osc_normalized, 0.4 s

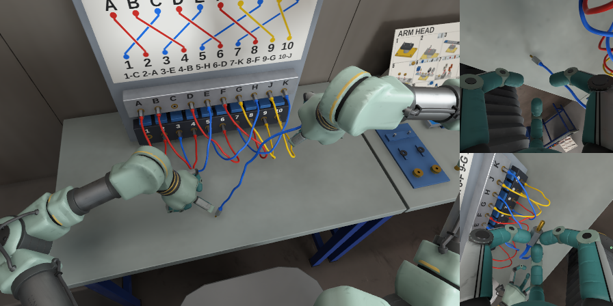R 448 -201 1210, 50 -15 -86, -87 0 -50, 14, tips 0 -17 132, 11 7 131, -11 7 132. L 434 57 986, 7 -40 -91, 94 -29 20, 42, tips 0 29 133, 25 -14 133, -25 -14 132. Base. Camera 94 76 1698, 55 -16 -82, -23 -97 3

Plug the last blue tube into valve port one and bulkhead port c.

[0.002, -0.006, -0.002, 0.000, 0.000, 0.000, 0.99, 0.000, 0.000, 0.000, 0.000, 0.000, 0.000, 0.000, 0.000, 0.000, -0.018, -0.155, -0.451, 0.388, 0.092, 0.266, 0.41, 0.000, 0.000, 0.000, 0.000, 0.000, 0.000, 0.000, 0.000, 0.000, 0.000, 0.000, 0.000]
